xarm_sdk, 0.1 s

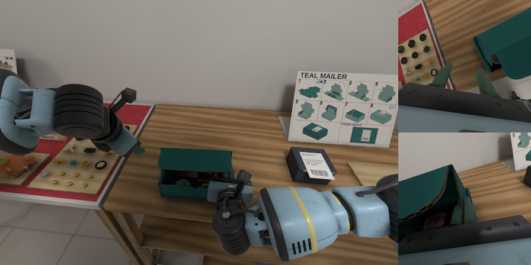R 550 -42 914, 97 0 -23, -1 -100 -5, 2. L 524 229 1019, 54 -2 -84, -52 -79 -32, 55. Base. Head 6 40. Camera 178 9 1365, 76 8 -64, 11 -99 0
right.set_servo_cartesian([549.5, -42.0, 914.3, -168.9, -76.3, -11.4])
right.set_gripper_position(16)
left.set_servo_cartesian([523.5, 229.0, 1018.7, -159.3, -25.8, -42.9])
left.set_gripper_position(427)
base.move(0.0, 0.0, 0.0)
head.move(6.0, 40.1)

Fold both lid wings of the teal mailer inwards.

right.set_servo_cartesian([549.2, -42.0, 914.3, -168.2, -76.4, -12.1])
right.set_gripper_position(2)
left.set_servo_cartesian([522.9, 207.7, 1039.6, -162.5, -14.1, -54.8])
left.set_gripper_position(454)
base.move(0.0, 0.1, 0.0)
